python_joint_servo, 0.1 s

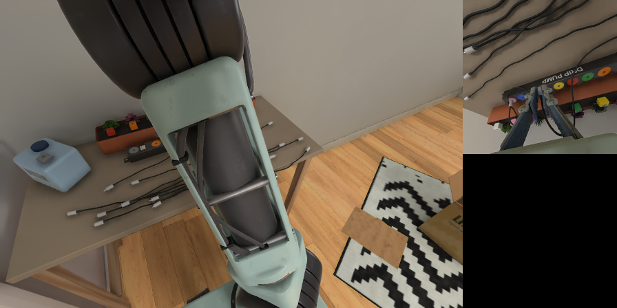R joints -38 20 -51 117 35 23 -29, 569 -72 879, 48 -11 -87, 14 99 -5, 11. Torso joints 210. Base. Camera -7 100 1348, 63 -30 -71, -43 -90 0
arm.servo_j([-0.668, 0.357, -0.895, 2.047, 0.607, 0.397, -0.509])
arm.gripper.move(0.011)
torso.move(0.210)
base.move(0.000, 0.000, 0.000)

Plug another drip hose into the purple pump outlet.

arm.servo_j([-0.542, 0.415, -0.766, 1.997, 0.763, 0.341, -0.582])
arm.gripper.move(0.000)
